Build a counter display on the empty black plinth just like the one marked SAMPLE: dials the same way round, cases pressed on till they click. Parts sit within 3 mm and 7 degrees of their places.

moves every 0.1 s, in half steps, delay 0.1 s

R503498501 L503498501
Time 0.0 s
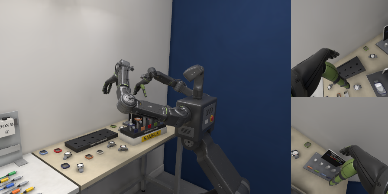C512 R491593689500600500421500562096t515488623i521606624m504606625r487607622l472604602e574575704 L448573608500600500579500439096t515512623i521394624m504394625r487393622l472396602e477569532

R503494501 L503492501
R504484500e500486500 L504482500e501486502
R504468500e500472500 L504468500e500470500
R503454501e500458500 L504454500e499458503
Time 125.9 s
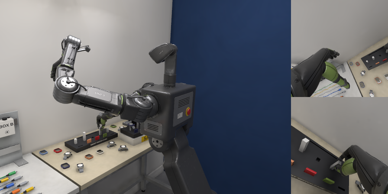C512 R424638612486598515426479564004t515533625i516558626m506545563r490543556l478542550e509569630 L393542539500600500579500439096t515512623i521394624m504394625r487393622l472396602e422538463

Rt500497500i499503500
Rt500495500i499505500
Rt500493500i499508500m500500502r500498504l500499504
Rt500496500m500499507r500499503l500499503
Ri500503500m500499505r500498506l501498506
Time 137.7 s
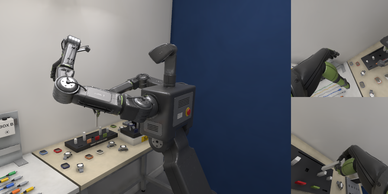C512 R417612603500593536432474568003t517534624i517558626m507545563r490543556l478542550e495555614 L393542539500600500579500439096t515512623i521394624m504394625r487393622l472396602e422538463

R477544469e475562466
R489540483e486558478
R498534492e494552488
R501526497e498544492
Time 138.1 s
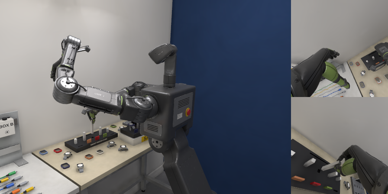C512 R413621599501593536432474569003t517534624i517558626m507545563r490543556l478542550e492567609 L393542539500600500579500439096t515512623i521394624m504394625r487393622l472396602e422538463

R502520499500502500500e501534493
R503514501
hold
hold
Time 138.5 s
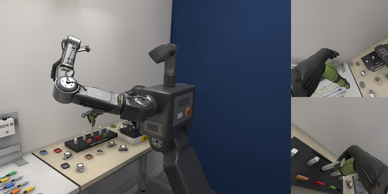C512 R413625599501593536433474569003t517534624i517558626m507545563r490543556l478542550e492571608 L393542539500600500579500439096t515512623i521394624m504394625r487393622l472396602e422538463

hold
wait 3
R505498502
hold
R505498502
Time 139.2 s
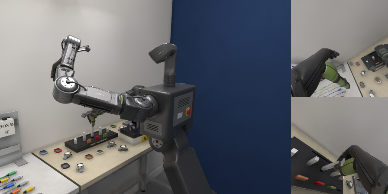C512 R413625599501593536433474569003t517534624i517558626m507545563r490543556l478542550e492571608 L393542539500600500579500439096t515512623i521394624m504394625r487393622l472396602e422538463

hold
hold
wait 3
R503502501499490498500
R503504501498480496500e512512519
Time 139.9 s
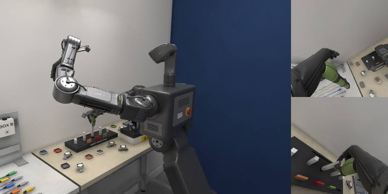C512 R413625599501593536431475567003t517534624i517558626m507545563r490543556l478542550e493571609 L393542539500600500579500439096t515512623i521394624m504394625r487393622l472396602e422538463

R504502503498484496500
R504500500
hold
hold
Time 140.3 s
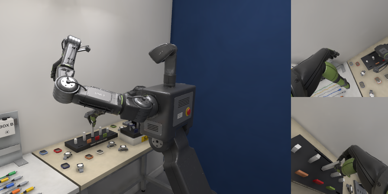C512 R413626599500594535426476562003t517534624i517558626m507545563r490543556l478542550e494573611 L394542539500600500579500439096t515512623i521394624m504394625r487393622l472396602e422538463

hold
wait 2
R503500501
R503504501502500499500
R503506501
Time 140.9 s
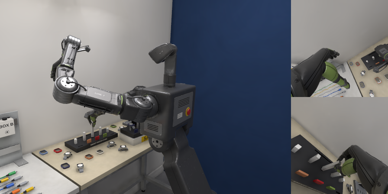C512 R413626599500594535426476563003t517534624i517558626m507545563r490543556l478542550e494573611 L393542539500600500579500439096t515512623i521394624m504394625r487393622l472396602e422538463

R503504501
R503504501
R503504501
hold
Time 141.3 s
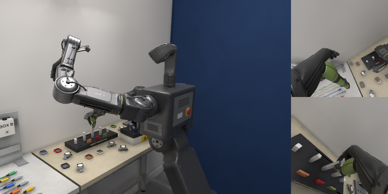C512 R413628599500593536426476562003t517534624i517558626m507545563r490543556l478542550e494574611 L393542539500600500579500439096t515512623i521394624m504394625r487393622l472396602e422538463

hold
R504498498
hold
hold
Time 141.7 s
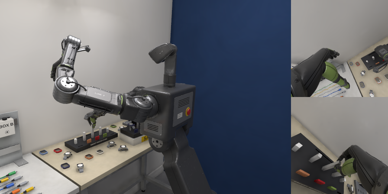C512 R413628599500593536426476562003t517534624i517558626m507545563r490543556l478542550e494574611 L393542539500600500579500439096t515512623i521394624m504394625r487393622l472396602e422538463

hold
R503506501
R503512501
R503514501
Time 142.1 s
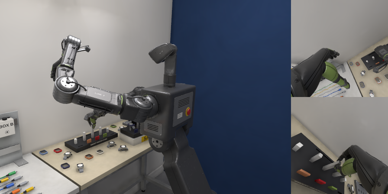C512 R413630599500593536425476562003t516534624i517558626m507545563r490543556l478542550e494574610 L393542539500600500579500439096t515512623i521394624m504394625r487393622l472396602e422538463

R504510500
R504506500
hold
R503498501
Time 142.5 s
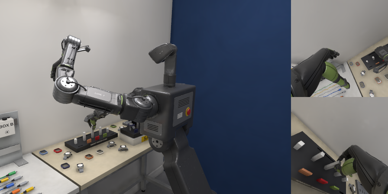C512 R413632599500593536426476562002t516534624i517558626m507545563r490543556l478542550e494575610 L394542539500600500579500439096t515512623i521394624m504394625r487393622l472396602e422538463

hold
Rt500512496i501488496
Rt500504499i500496499
Rt500499500i500501500
Rt501497500i501503500
Rt501495500i500505500
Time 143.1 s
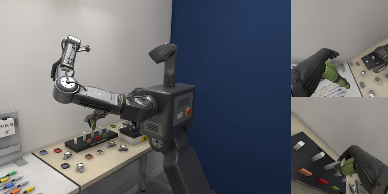C512 R413632599500593536425476562005t516532625i516559626m507545563r490543556l478542550e494575610 L393542539500600500579500439096t515512623i521394624m504394625r487393622l472396602e422538463

Rt500493500i499508500m500499505r500500503l501498504
Rt499496500r500499504l501497504
Ri499503500m500499505r500498507l500499504
Rr500499504l500499502
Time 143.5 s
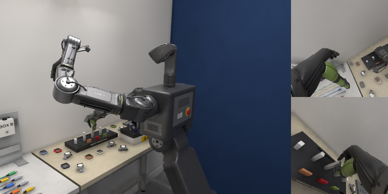C512 R413632599500593536425476562014t516526624i516567626m507544567r490542559l479540554e494575610 L393542539500600500579500439096t515512623i521394624m504394625r487393622l472396602e422538463

Rm500500502r500500504l500500502
Rm500500502r500500502
Rr500500502l500500502
Rm499500502r500500502
Rm499500502l500500502
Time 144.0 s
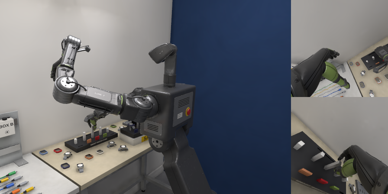C512 R413632599500593536425476562014t516526624i515567626m506543571r490541565l478539558e494575610 L393542539500600500579500439096t515512623i521394624m504394625r487393622l472396602e422538463

Rm500500502r500499501
R503496501m500500502l501500502
R504486500m500500502
R504476500
R504470500m500501502
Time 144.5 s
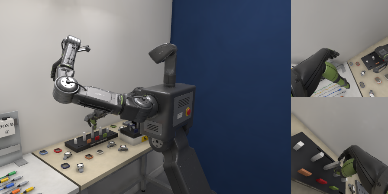C512 R413629599500593536426476562014t516526624i515567626m506543573r490540566l479539560e494574611 L393542539500600500579500439096t515512623i521394624m504394625r487393622l472396602e422538463

R503468501m500501501
R503478501
hold
hold
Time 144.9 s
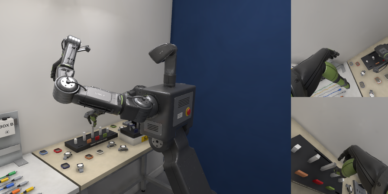C512 R413625599500593536425476562014t516526624i515567626m506544574r490540566l479539560e494572611 L393542539500600500579500439096t515512623i521394624m504394625r487393622l472396602e422538463

hold
Rt499496501i500505501m500500505
Rt499485502i500518502m499504522
Rt499472501i503529500m498527543
Rt500468498i506527498m498553543
Rt501476496i506521496m501552526
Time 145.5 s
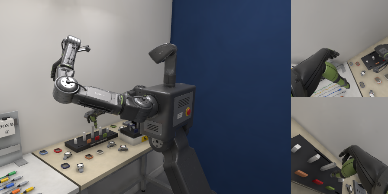C512 R413625599500593536426476562079t515495625i519598626m504581623r490540566l479539560e494572611 L393542539500600500579500439096t515512623i521394624m504394625r487393622l472396602e422538463

Ri506511498m502537507
Ri503505499m502516500
hold
hold
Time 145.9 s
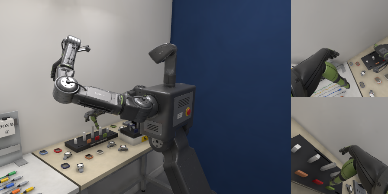C512 R413625599500593536426476562096t515488623i523606624m506605625r490540566l479539560e494572611 L393542539500600500579500439096t515512623i521394624m504394625r487393622l472396602e422538463

R506492503t500504501i500498501m500498500
R512488510t500518502i500486501m500488500
R525488526i500489501m500488500
R542490541497500499500t499513500i500490499m500488500
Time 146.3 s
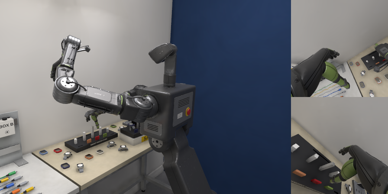C512 R415624601500593536425476562078t516502625i523594626m506596625r490540566l479539560e496571614 L393542539500600500579500439096t515512623i521394624m504394625r487393622l472396602e422538463

R559492562495500496500t499510499i500491499m500488500e549500565
R572496578493500495500t500513500i500488500m500488500
R580498585493498495500t500515500i500487500m500488500
R580498585493498495500t500512500i500487500m500488500
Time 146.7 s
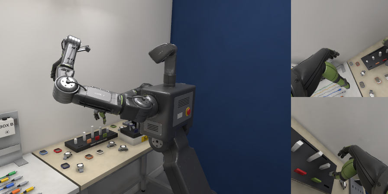C512 R432623619503595531424482563046t515519625i523579625m506580625r490540566l479539560e509570630 L394542539500600500579500439096t515512623i521394624m504394625r487393622l472396602e422538463

R579498583493500495500t500509500i500488500m500488500
R577498584492500493500t500508500i500488500m500488500
R577496584492500493500t500509500i500489500m500489500
R577496584492498493500t500503499i500498499m500498499
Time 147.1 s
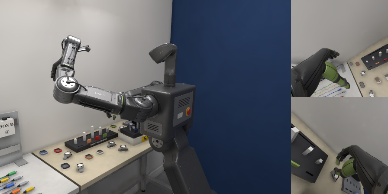C512 R446623634507596526424488563023t515528625i523566625m506566626r490540566l479539560e529567643 L393542539500600500579500439096t515512623i521394624m504394625r487393622l472396602e422538463

R577498584492498493500t500502500i500496500m500496500
R580498585491500491500t500503499i500498500m500498499
R580498585491500491500t501509498i500495499m500494499r500501498l500500498
R577498584492500493500t500501500i500499500m500499500r499500500l500499500
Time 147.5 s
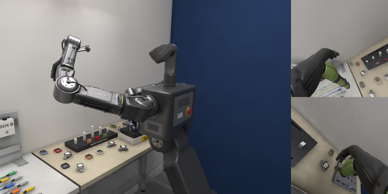C512 R463623652513597520422497563014t515533623i523562625m506562624r490540565l479539559e549565649 L394542539500600500579500439096t515512623i521394624m504394625r487393622l472396602e422538463

R577498584492500493500t500504499i500498499m500498499r500500499l500500499
R577498584492498493500t500498500i500501500m500501500r500500501l500500501
R577500584493498495500t500505498i500498499m500497499r500500499l500501499
R577504584495500494500t500499501i500501501m500501501r500500501l500500501
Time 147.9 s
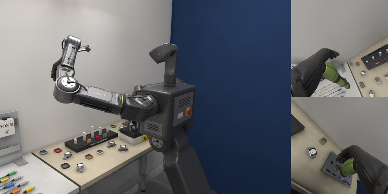C512 R479624670517597514422504562011t515535623i523561624m506561624r490540565l479539559e567564650 L394542539500600500579500439096t515512623i521394624m504394625r487393622l472396602e422538463

R573512579495500494500t500504500i500498500m500498500r500500499l500500499
R567518573495500494500t501509498i499496499m500496499r500500497l501500497
R561526565495500496500t500496501i500501501m500502501r500500501l500500501
R553534554496500497500l500500502
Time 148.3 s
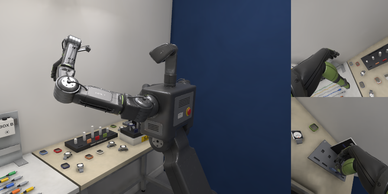C512 R494628686521597510422510562003t516540622i523559624m506558624r490540564l479539557e576565649 L394542539500600500579500439096t515512623i521394624m504394625r487393622l472396602e422538463

R536538535496500497500r500500502l500500502
R523534522r500500501
R512530510499498498500
R506526503
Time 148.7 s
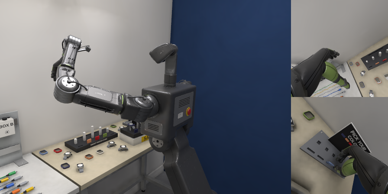C512 R500636692523597508422513561015t515532624i523562626m506562625r490540566l479539559e578567648 L394542540500600500579500439096t515512623i521394624m504394625r487393622l472396602e422538463

R502522499
R501516497
R501508497
hold
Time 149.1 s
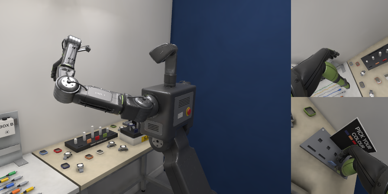C512 R500640692523597508422513561015t515532624i523562626m506562625r490540566l479539559e577568648 L394542540500600500579500439096t515512623i521394624m504394625r487393622l472396602e422538463

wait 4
R498496496
hold
hold
R501498497
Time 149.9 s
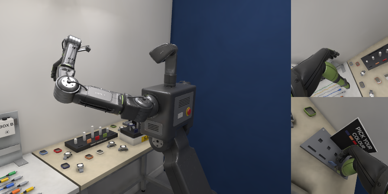C512 R500640692523597508422513561015t515532624i523562626m506562625r490540566l479539559e577568648 L394542539500600500579500439096t515512623i521394624m504394625r487393622l472396602e422538463

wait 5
R503506496499500498500
R503514496
R503520496
R501520497
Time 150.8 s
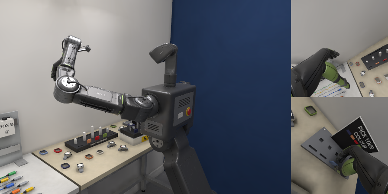C512 R500642692524597508422514561015t515532624i523562626m506562625r490540566l479539559e576569648 L394542539500600500579500439096t515512623i521394624m504394625r487393622l472396602e422538463

R501516497
R501512497
R502510499
R502508499
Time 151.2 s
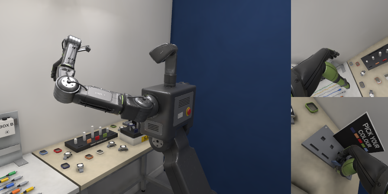C512 R500646692524597508422514561015t515532624i523562626m506562625r490540566l479539559e575570648 L394542540500600500579500439096t515512623i521394624m504394625r487393622l472396602e422538463

R501504497
hold
hold
hold
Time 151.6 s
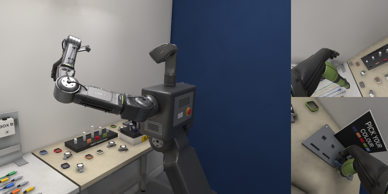C512 R500647692524597508422514561015t515532624i523562626m506562625r490540566l479539559e575571648 L394542539500600500579500439096t515512623i521394624m504394625r487393622l472396602e422538463

Rt500505500i500494500m500495500
hold
Ri500493499m500495499
Rt500504500i500493499m500495499
Rt500504500i500497500m500495500
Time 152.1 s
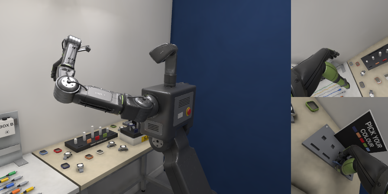C512 R500647692524597508422514561005t515536624i524555626m506556625r490540566l479539559e575571648 L394542539500600500579500439096t515512623i521394624m504394625r487393622l472396602e422538463

Rt500499500i500499500
hold
Rt500506498i499495498m500499499r500500499
R502498499t501512497i499493498m500498498r500500497l500500498
